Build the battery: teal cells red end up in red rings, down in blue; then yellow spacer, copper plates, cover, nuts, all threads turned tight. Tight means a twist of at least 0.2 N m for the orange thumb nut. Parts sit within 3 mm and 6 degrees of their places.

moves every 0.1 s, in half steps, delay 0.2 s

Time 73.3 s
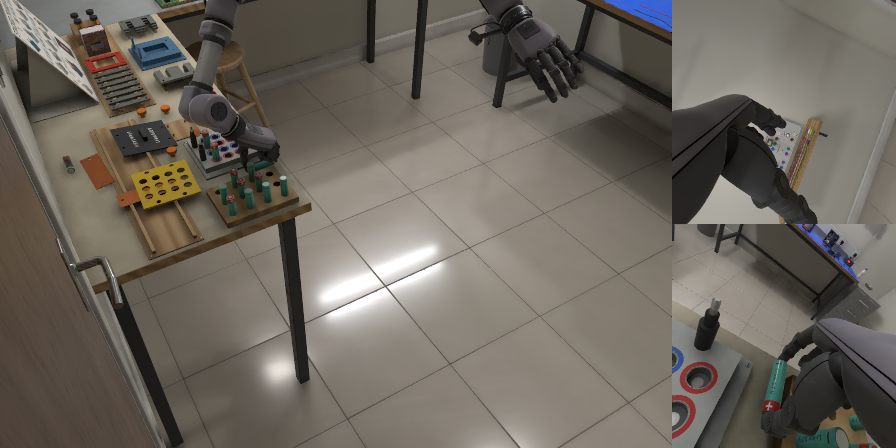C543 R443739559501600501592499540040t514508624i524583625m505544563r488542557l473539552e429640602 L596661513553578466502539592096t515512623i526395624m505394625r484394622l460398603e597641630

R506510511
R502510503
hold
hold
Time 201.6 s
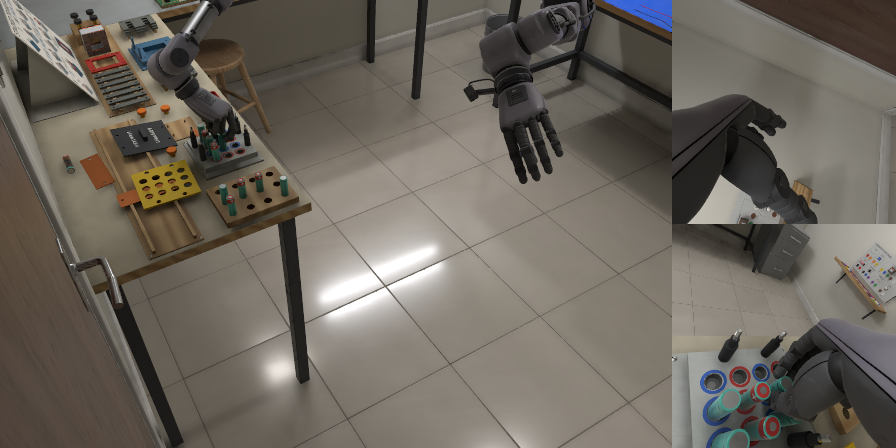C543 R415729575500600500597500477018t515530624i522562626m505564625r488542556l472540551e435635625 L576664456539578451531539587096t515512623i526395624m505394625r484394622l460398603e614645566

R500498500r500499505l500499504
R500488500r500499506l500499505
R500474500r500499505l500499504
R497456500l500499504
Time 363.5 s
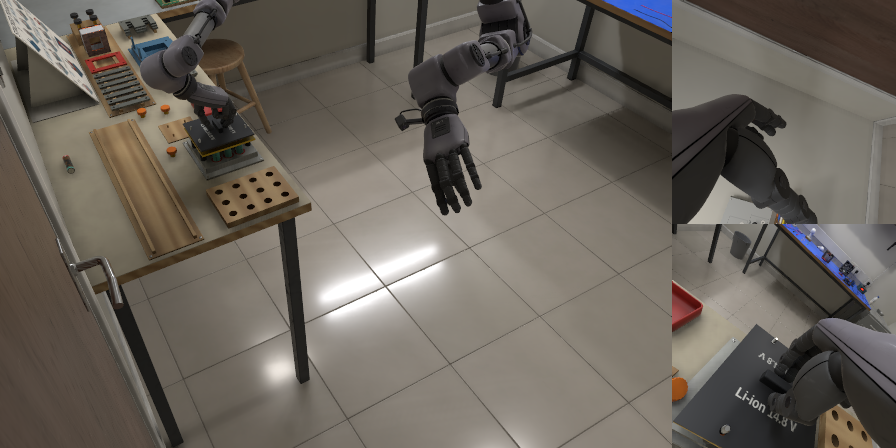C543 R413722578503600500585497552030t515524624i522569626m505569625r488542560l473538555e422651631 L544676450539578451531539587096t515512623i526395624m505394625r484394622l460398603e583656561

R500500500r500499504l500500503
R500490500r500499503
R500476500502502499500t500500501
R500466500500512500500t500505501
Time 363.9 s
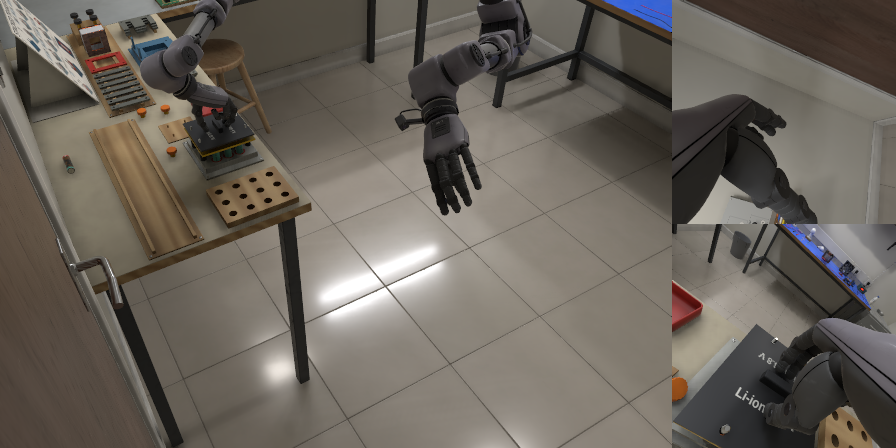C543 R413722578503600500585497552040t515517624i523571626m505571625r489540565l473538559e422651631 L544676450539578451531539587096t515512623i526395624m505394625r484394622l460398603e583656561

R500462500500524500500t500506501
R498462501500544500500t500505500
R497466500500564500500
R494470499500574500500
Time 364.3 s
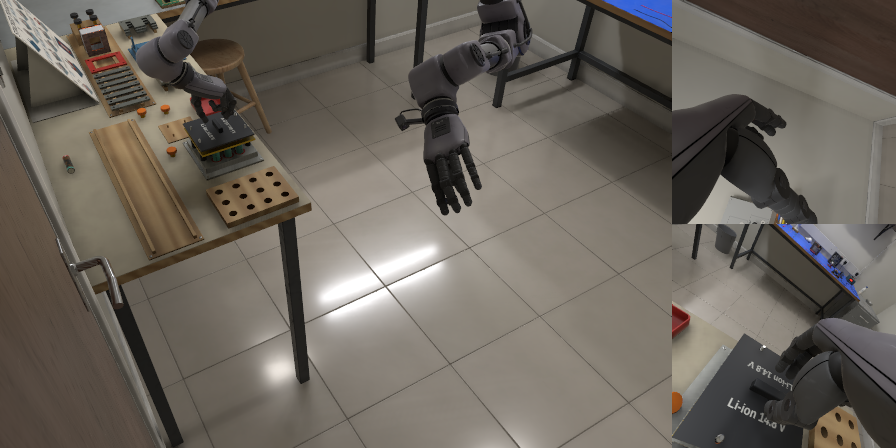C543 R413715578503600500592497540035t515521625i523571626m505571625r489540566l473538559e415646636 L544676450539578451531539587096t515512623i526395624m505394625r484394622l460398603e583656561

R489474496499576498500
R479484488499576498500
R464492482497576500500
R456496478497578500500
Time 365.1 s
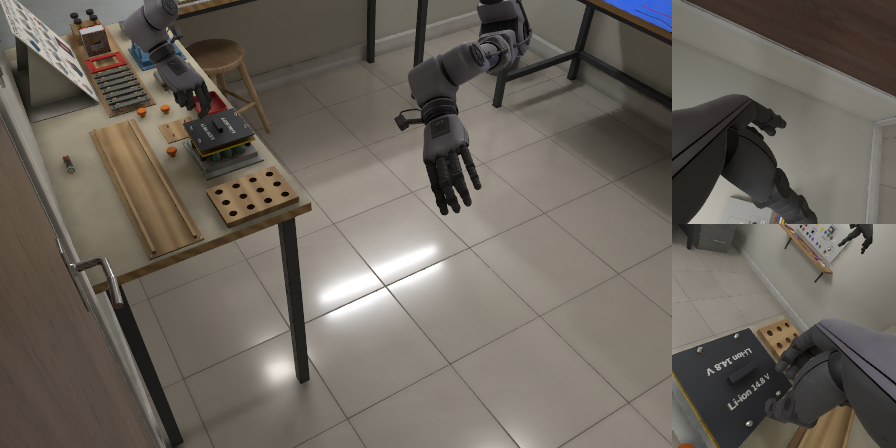C543 R400708571502600499571498430034t515523625i523571626m505571625r489540566l473538559e382605647 L544676450539578451531539587096t515512623i526395624m505394625r484394622l460398603e583656561

R449500478500576503500
R450502480498578501500
R450502483498578501500
R446500485500578503500
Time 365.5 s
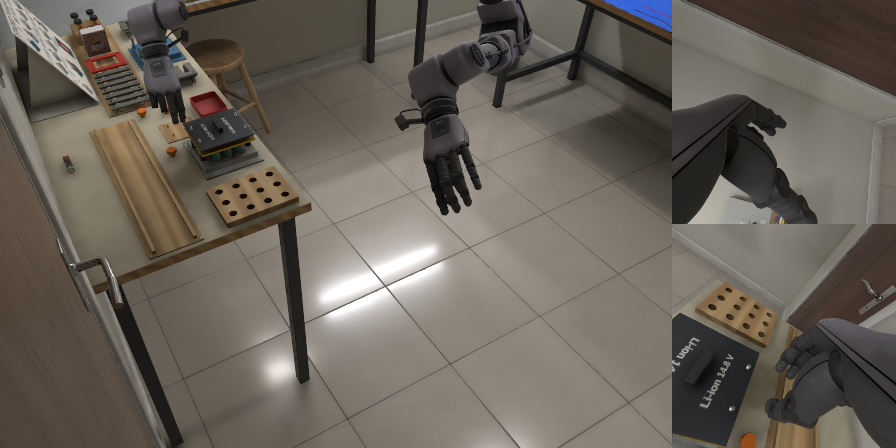C543 R389708567501600500522499403034t515523625i523571626m505571625r489540566l473538559e389609653 L544676450539578451531539587096t515512623i526395624m505394625r484394622l460398603e583656561

R442500488500578503500
R435502496500576503500
R432502506500574503500
R421500518498576501500
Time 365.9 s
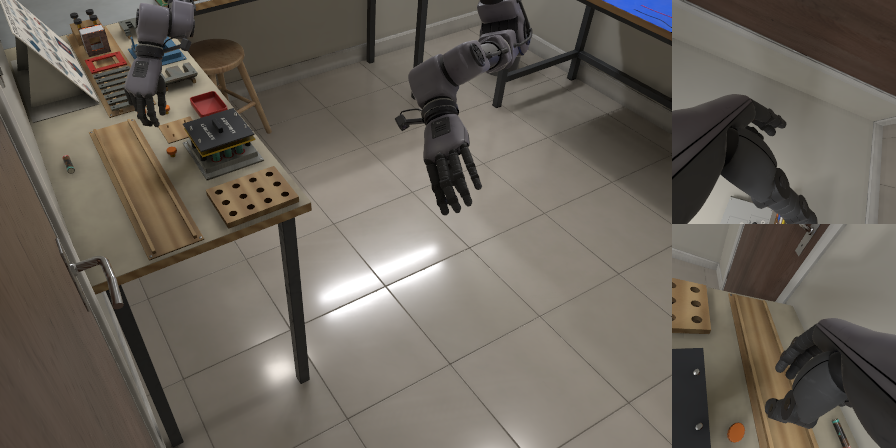C543 R379708565501600500472500404034t515523625i523571626m505571625r489540566l473538559e398617656 L544676450539578451531539587096t515512623i526395624m505394625r484394622l460398603e583656561

R414500532498574501500
R417500536501564502500
R429500535501552502500
R446500528501538502500
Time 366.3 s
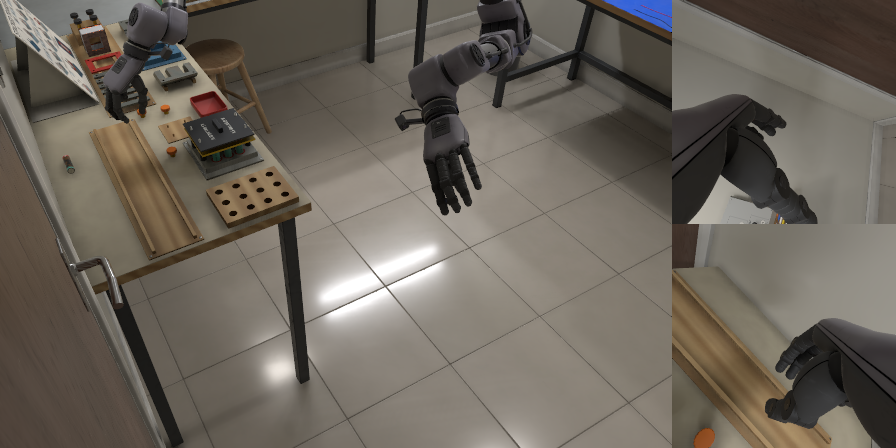C543 R362708570501600499427500432034t515523625i523571626m505571625r489540566l473538559e397618655 L544676450539578451531539587096t515512623i526395624m505394625r484394622l460398603e583656561

R464500522501522502500
R484500509501510502500
hold
hold
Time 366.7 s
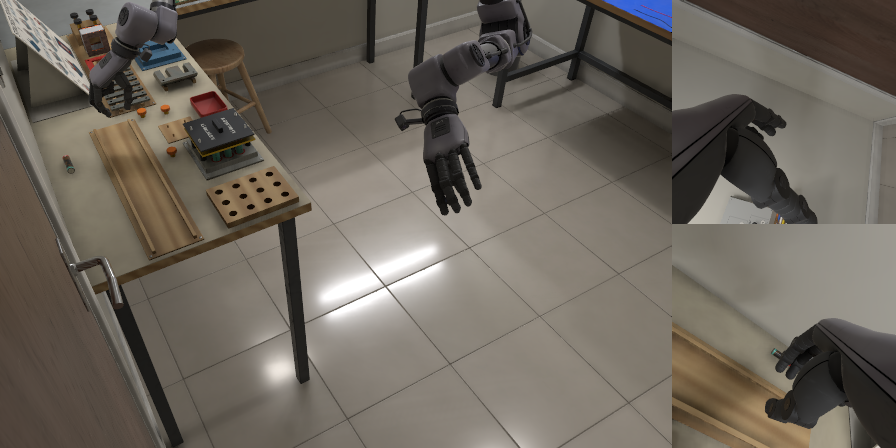C543 R352708575501600500412500452034t515523625i523571626m505571625r489540566l473538559e392614653 L544676450539578451531539587096t515512623i526395624m505394625r484394622l460398603e583656561

hold
B499501500
B494505500
B484513500
B473523501
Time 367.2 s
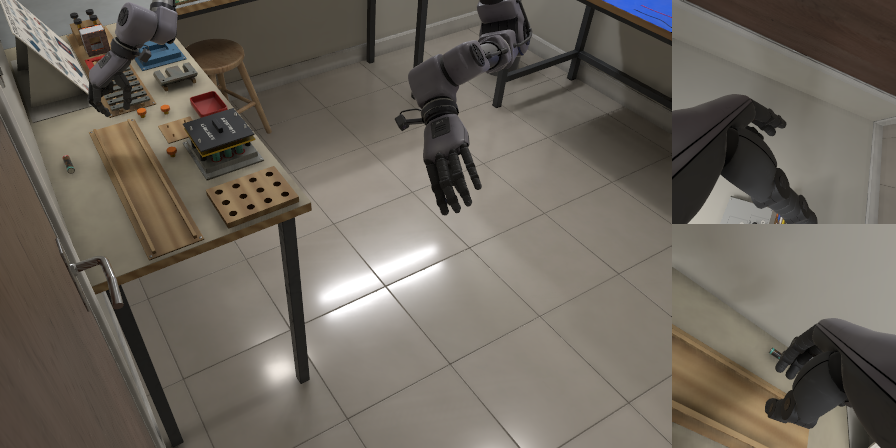C543 R352708575500600500412500452034t515523625i523571626m505571625r489540566l473538559e393615653 L544676450539578451531539587096t515512623i526395624m505394625r484394622l460398603e583656561

B464531501
B459535501
B457537501
B461534501
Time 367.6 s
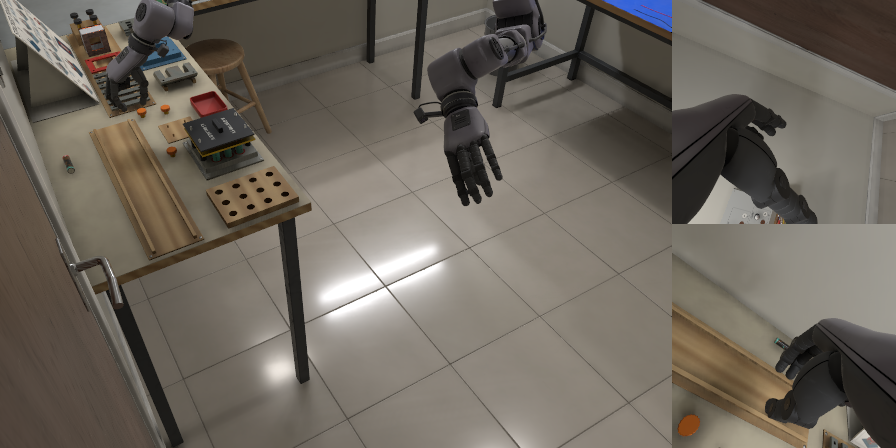C543 R364708582500600500412500452034t515523625i523571626m505571625r489540566l473538559e404615660 L556676458540578451531539587096t515512623i526395624m505394625r484394622l460398603e594656568

B468527500
B477519500
R494498499 B488510500
hold
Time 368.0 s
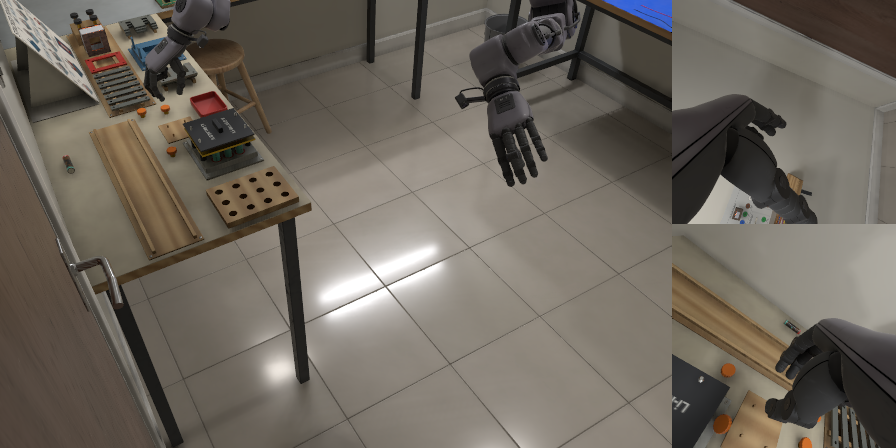C543 R384708593500600500412500452034t515523625i523571626m505571625r489540566l473538559e423615671 L576676470540578451531539587096t515512623i526395624m505394625r484394622l460398603e614656580

hold
hold
hold
hold
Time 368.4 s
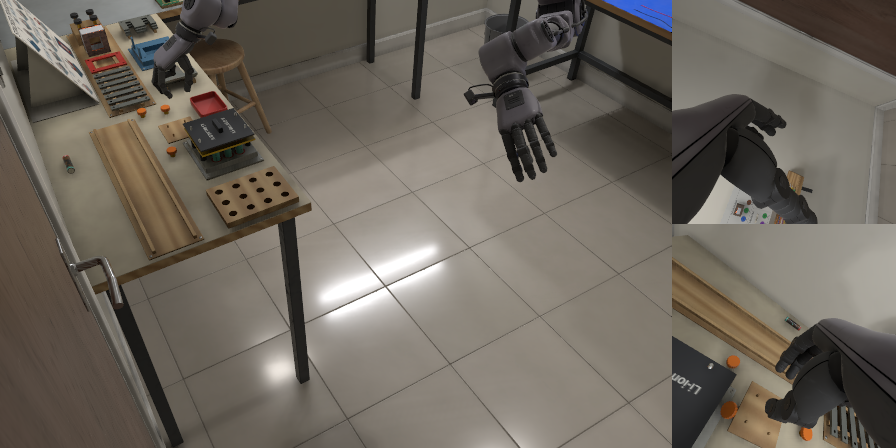C543 R386708595500600500412500452034t515523625i523571626m505571625r489540566l473538559e427615673 L579675471539578451531539587096t515512623i526395624m505394625r484394622l460398603e617656582

hold
R489500498500504500500
R473500497500508500500
R452500496500514500500
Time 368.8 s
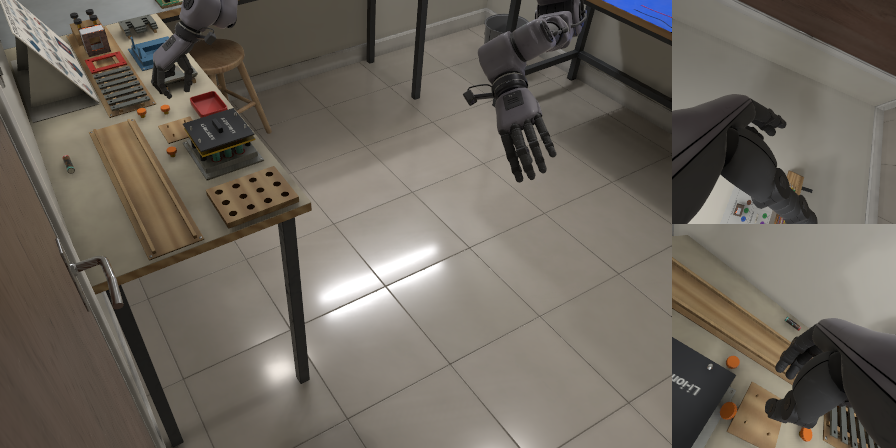C543 R386708595500600500412500452034t515523625i523571626m505571625r489540566l473538559e427615673 L579676471540578451531539587096t515512623i526395624m505394625r484394622l460398603e617656582

R438500494500520500500
R438500491500520500500
R445500493500516500500
R446500508501518502500
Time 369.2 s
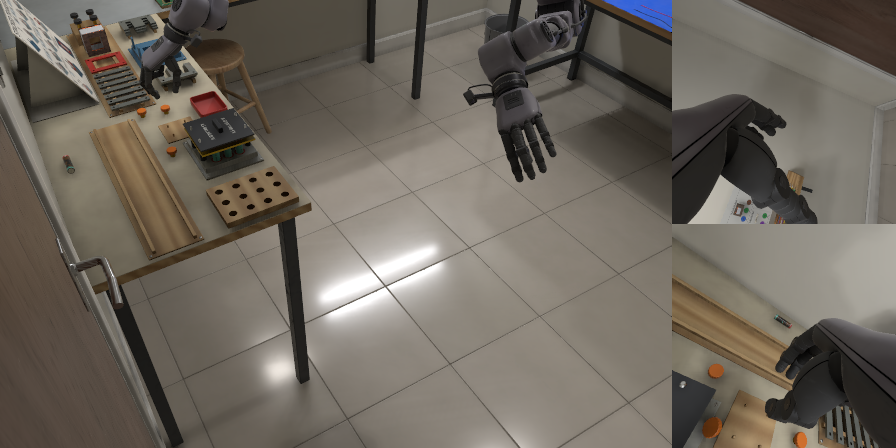C543 R375708594500600500407500463034t515523625i523571626m505571625r489540566l473538559e424617668 L579676472540578451531539587096t515512623i526395624m505394625r484394622l460398603e617656582

R443498524501520502500
R445498536500522500500
R451500541500520500500
R468510541501516502500
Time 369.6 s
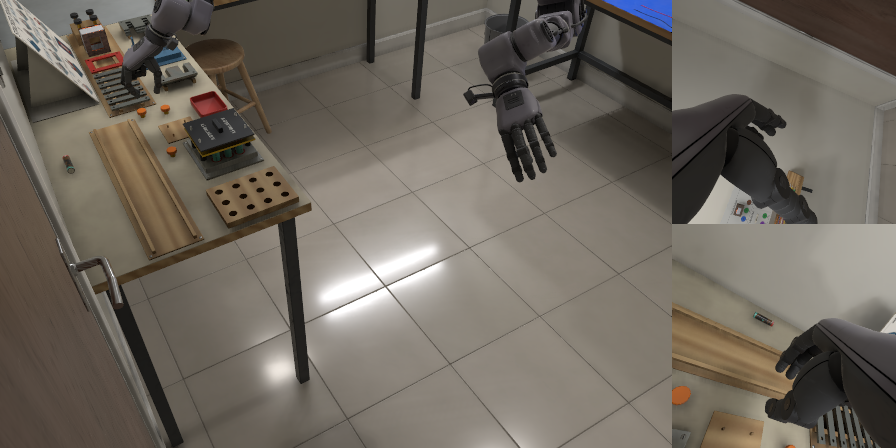C543 R365708596500600500403501474034t515523625i523571626m505571625r489540566l473538559e422618665 L579676471540578451531539587096t515512623i526395624m505394625r484394622l460398603e617656582

R481520539501516502500
R483536540498522501500
R478550544498528501500
R479556545500530500500
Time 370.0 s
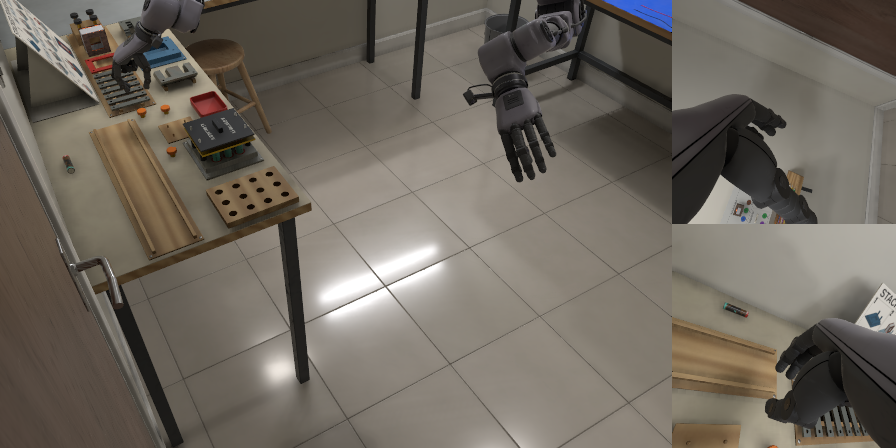C543 R357710605500600500401500488034t515523625i523571626m505571625r489540566l473538559e421617665 L579676472540578451531539587096t515512623i526395624m505394625r484394622l460398603e617656582

R481556541501530502500
R480554540501528502500
R483550538501526502500
R486538528501520502500
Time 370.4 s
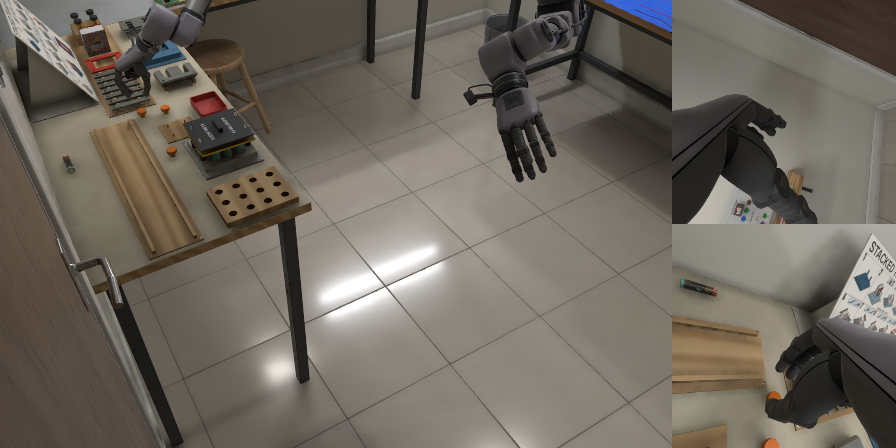C543 R352723616500600500401500512034t515523625i523571626m505571625r489540566l473538559e429632658 L579676472540578451531539587096t515512623i526395624m505394625r484394622l460398603e617656582

R491524519500512500500
R496512508500506500500
hold
hold
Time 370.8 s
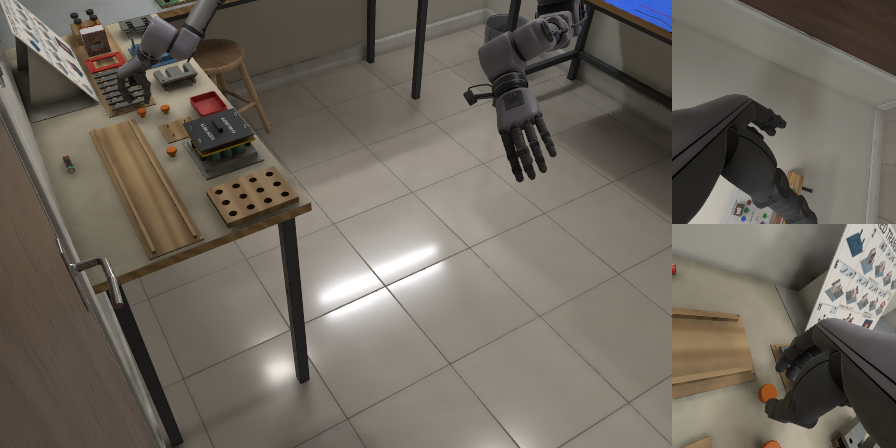C543 R349730621500600500403500524034t515523625i523571626m505571625r489540566l473538559e431637653 L579676471540578451531539587096t515512623i526395624m505394625r484394622l460398603e617656582

hold
hold
hold
R498510501
R497522502
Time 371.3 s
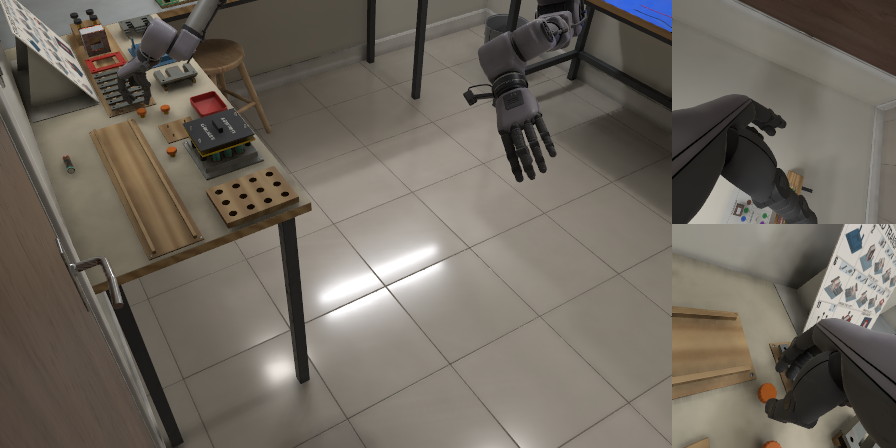C543 R349730621500600500403500525034t515523625i523571626m505571625r489540566l473538559e431637652 L579676472540578451531539587096t515512623i526395624m505394625r484394622l460398603e617656582

R498532501
R500536500
R499532498
R500522500
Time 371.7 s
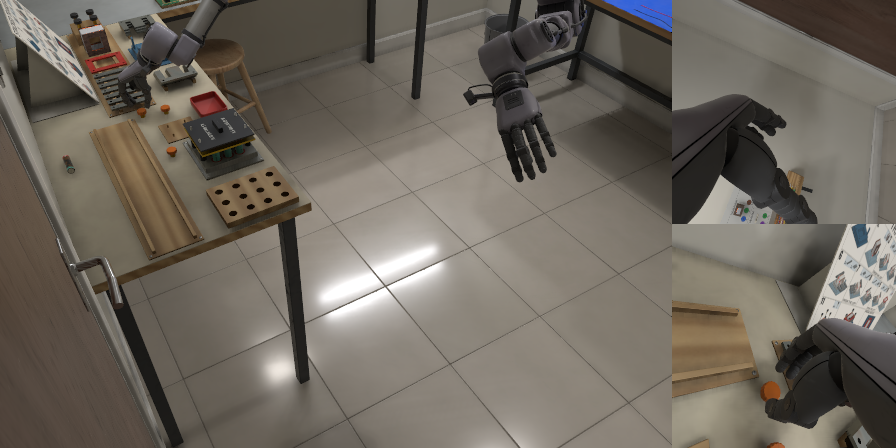C543 R348736621500600500403500525034t515523625i523571626m505571625r489540566l473538559e433642645 L579676472540578451531539587096t515512623i526395624m505394625r484394622l460398603e617656582

R500512500
hold
hold
hold
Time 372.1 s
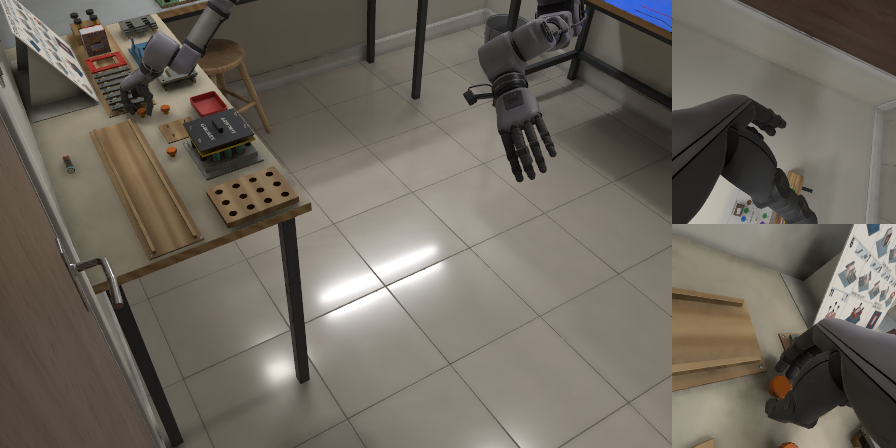C543 R348740621500600500403500525034t515523625i523571626m505571625r489540566l473538559e434644641 L579676472540578451531539587096t515512623i526395624m505394625r484394622l460398603e617656582

Rt500502500i500497500m500498500
Rt500505500i499494500m500495500
Rt500505500m500495500
Rt500505500i499494500m500495500
Rt500505500i499494500m500495500
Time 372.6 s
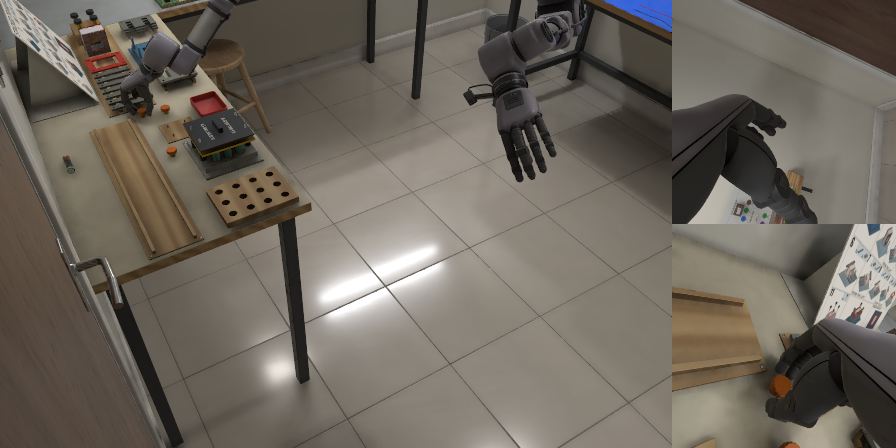C543 R349740621500600500403500525030t515524625i522568626m505569626r489540566l473538559e434644641 L579676472540578451531539587096t515512623i526395624m505394625r484394622l460398603e617656582

Rt500505500i499494500m500495500
Rt500501499i500498499m500499499
Rt501509497i500496498m500497498r500500499
Rt502516495i499493497m500494497r500500497l500500498
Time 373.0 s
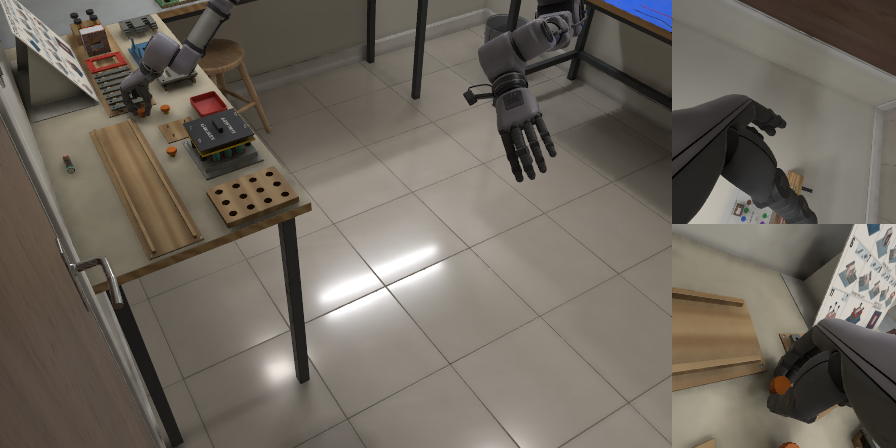C543 R348740621500600500403500525021t515528625i522562626m505564626r489540566l473538559e434644641 L579676472540578451531539587096t515512623i526395624m505394625r484394622l460398603e617656582

Rt502521494i499490497m500492497
R500498500t502519494m500491497r500500497l500500497
R498488501r500500497
R498476501i499489497l500500498
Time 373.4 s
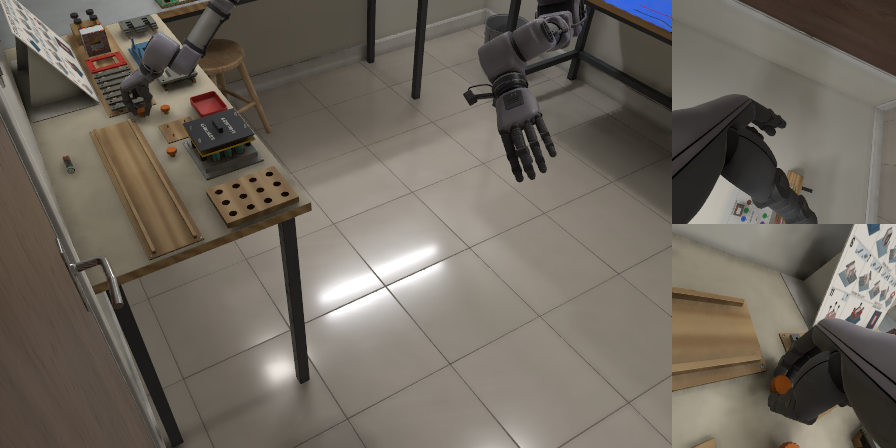C543 R348740621500600500403500525019t515530624i522562625m505563625r489540563l473538558e434644641 L579676472540578451531539587096t515512623i526395624m505394625r484394622l460398603e617656582

R498462501r500500497l500500498
R502454499
R512452493500498500500r500501497l500501498
R525450484500496500500
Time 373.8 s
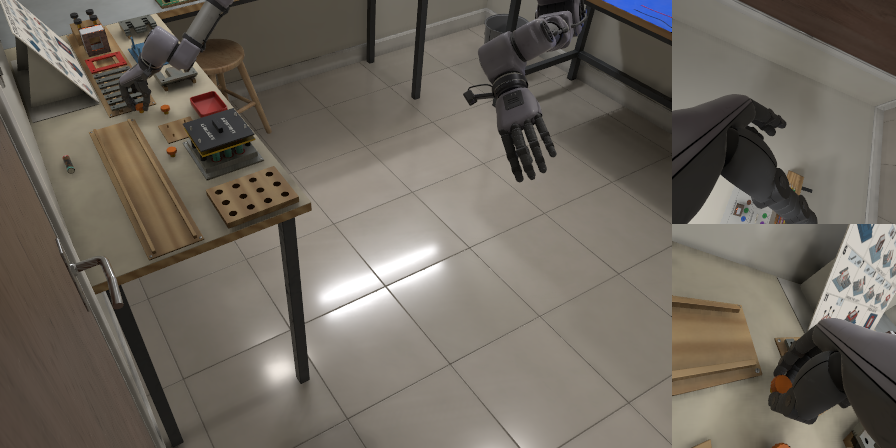C543 R348735621500600500403500525018t515530624i522562626m505563625r489540560l473538555e433641647 L579676472540578451531539587096t515512623i526395624m505394625r484394622l460398603e617656582

R544444475500494500500t502517495i499489496r500501498l500501498
R558438464500492500500
R569438459500490497500
R574440455500488497500r500501499l500501499
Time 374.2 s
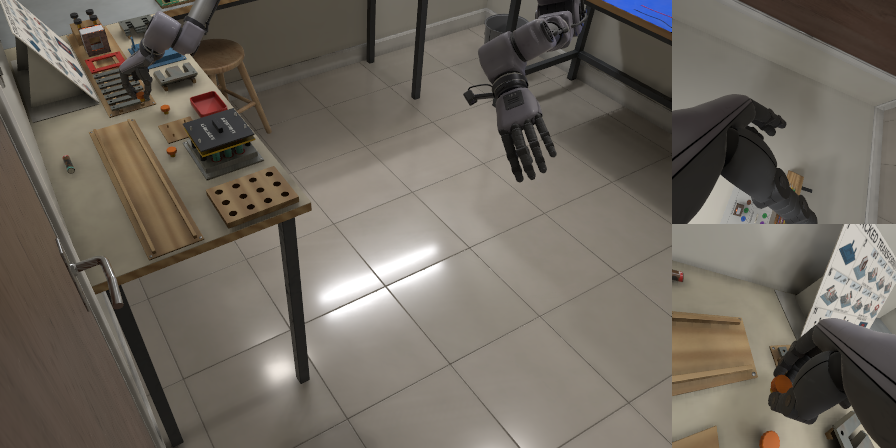C543 R354723618499600500403499523018t515530624i522562626m505563625r488541557l473539553e430631660 L579676472540578451531539587096t515512623i526395624m505394625r484394622l460398603e617656582

R571458458499484498500
R571474458499478498500
R577490456499466498500
R581498452500452500500
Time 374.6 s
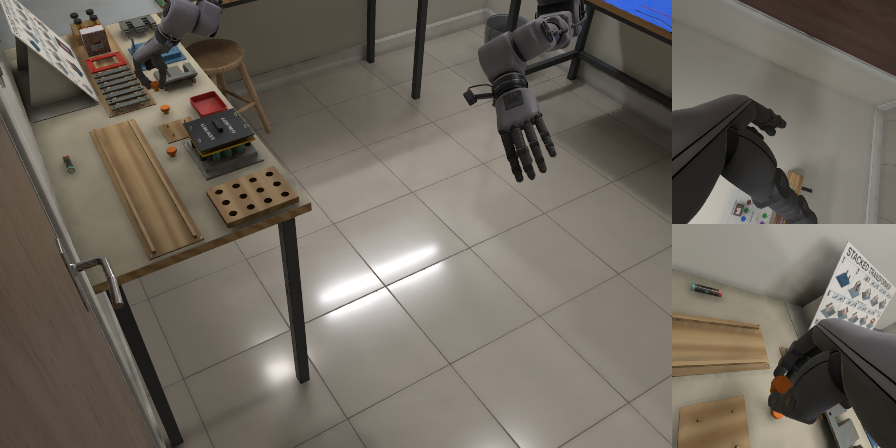C543 R369711609499600500401499514018t515530624i522562625m505563625r488542556l472540552e426620668 L579676472540578451531539587096t515512623i526395624m505394625r484394622l460398603e617656582

R587502450500440500500
R589500446499430498500
R582500449499428498500
R574502455499428498500
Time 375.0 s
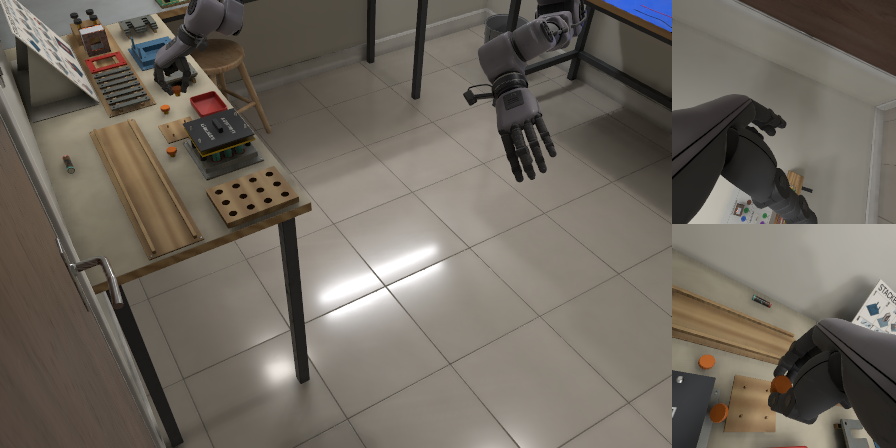C543 R387710598499600500402499479018t515530624i522562625m505563625r488542556l472540552e434624673 L579676472540578451531539587096t515512623i526395624m505394625r484394622l460398603e617656582

R564502462499426498500
R552500469499426498500
R543500473500426500500
R538500477500426500500
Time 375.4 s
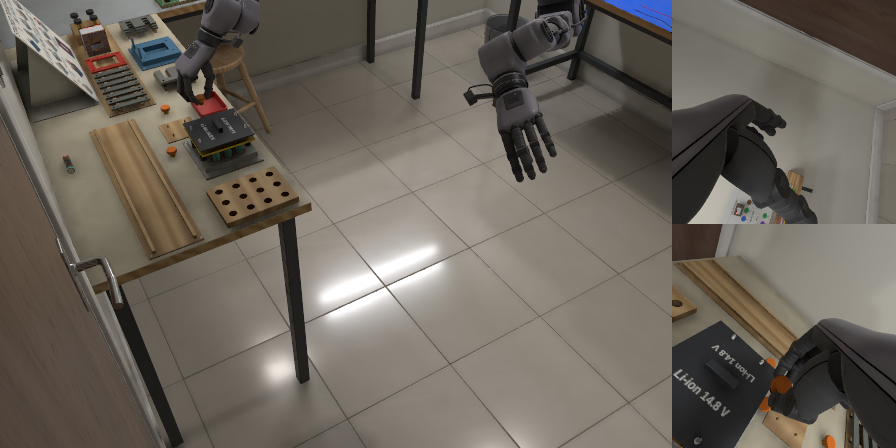C543 R404710588500600500427500431018t515530624i522562625m505563625r488542556l472540552e440625676 L579676472540578451531539587096t515512623i526395624m505394625r484394622l460398603e617656582

R536500478500424497500
R532500479500426497500
R531498477499426498500
R532500479500426500500
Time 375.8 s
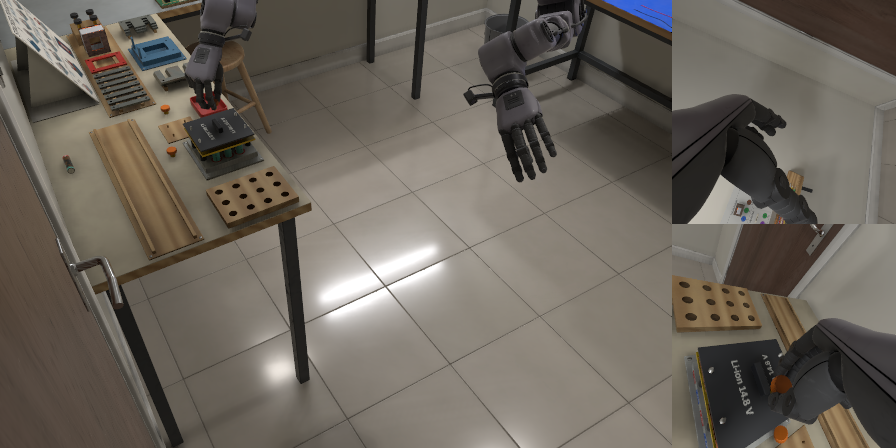C543 R413710583499600501475501403018t515530624i522562625m505563625r488542556l472540552e435622676 L579676472540578451531539587096t515512623i526395624m505394625r484394622l460398603e617656582

R530500480502426499500
R532500479500426497500
R532498479500428497500
R531498482500432497500
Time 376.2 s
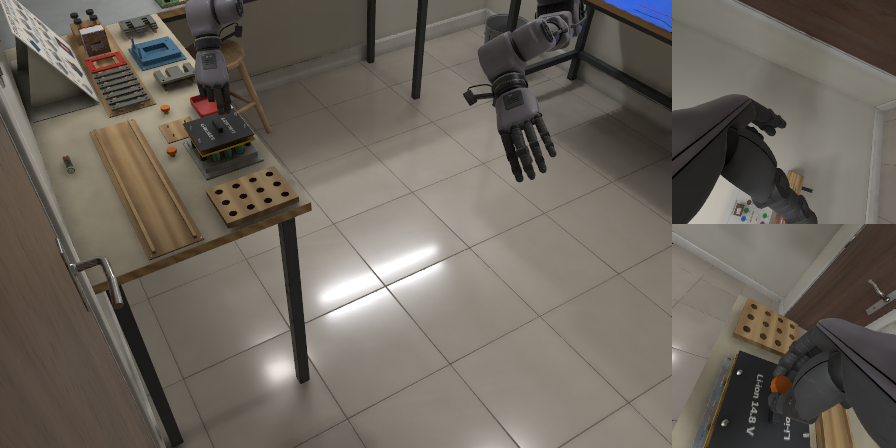C543 R420710579499600500531501405018t515530624i522562625m505563625r488542556l472540552e425619669 L579676472540578451531539587096t515512623i526395624m505394625r484394622l460398603e617656582

R522498486500450497500
R513498490502468499500
R505500496502484499500
hold
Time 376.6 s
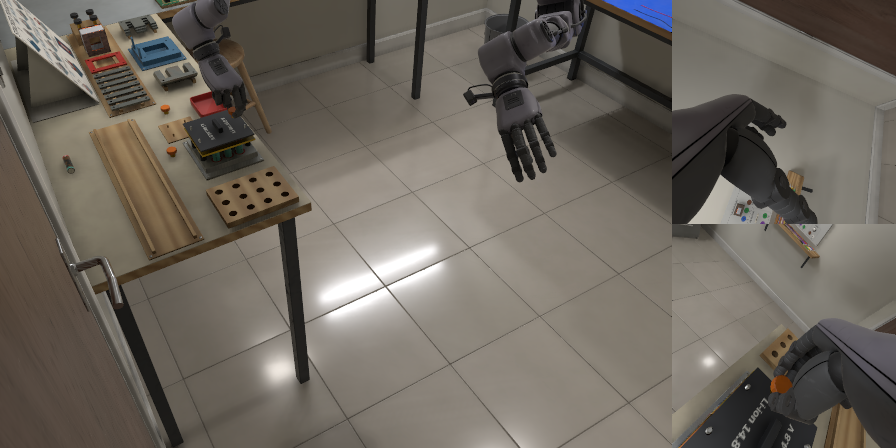C543 R426710575500600499571500430018t515530624i522562625m505563625r488542556l472540552e425626661 L579675471540578451531539587096t515512623i526395624m505394625r484394622l460398603e617656582

hold
hold
hold
hold
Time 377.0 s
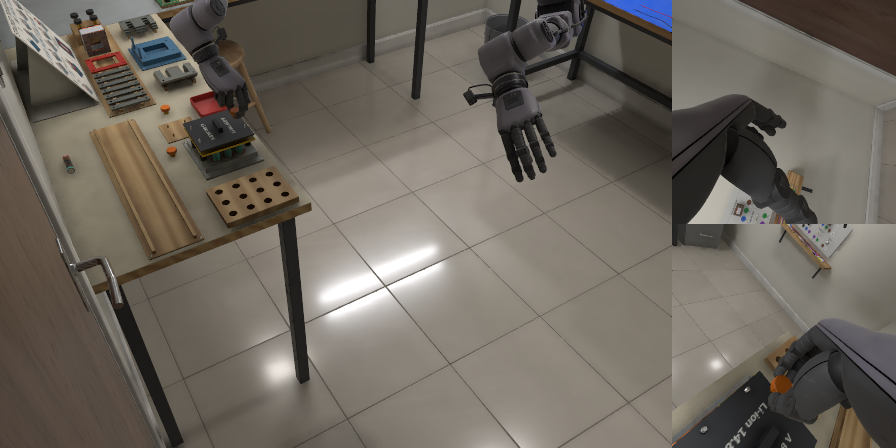C543 R427710575500600500576500435018t515530624i522562625m505563625r488542556l472540552e425628659 L579676472540578451531539587096t515512623i526395624m505394625r484394622l460398603e617656582

hold
R499500498
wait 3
R500496500 L500496500
R500482500e500482500 L500482500e500482500
R500466500e503466500 L500466500e500464500
